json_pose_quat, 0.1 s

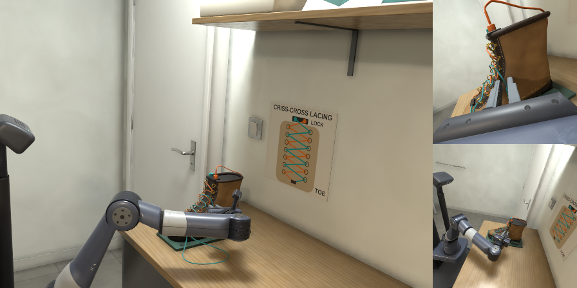R 576 -59 117, 25 96 -11, 96 -26 -6, 14. Base. Camera -205 -1167 642, 56 80 -21, 83 -56 6
{"arm": {"position": [0.576, -0.059, 0.117], "rotation": [0.420, -0.604, -0.438, -0.516], "gripper": 0.014}, "base": [0.000, 0.000, 0.000]}

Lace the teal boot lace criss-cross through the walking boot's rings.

{"arm": {"position": [0.576, -0.057, 0.116]}}
